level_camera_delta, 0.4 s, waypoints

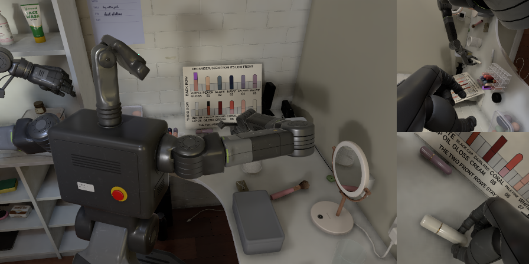R 160 842 1093, 0 100 0, -14 0 99, 8, tips 15 30 124, 16 62 126, 6 44 73, -10 40 65, -21 39 59. L -466 511 956, 25 80 54, -95 10 29, 20, tips 15 -22 125, 16 -71 126, 6 -43 74, -10 -40 66, -21 -39 59. Base. Camera 862, 0 58 82, 100 1 0

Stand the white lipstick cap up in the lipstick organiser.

R467455496501500496497t500502499i500498500m500500499r500500500l500500500 L500500500500500500501t500500500i500500500m500500500r500500499l500500500
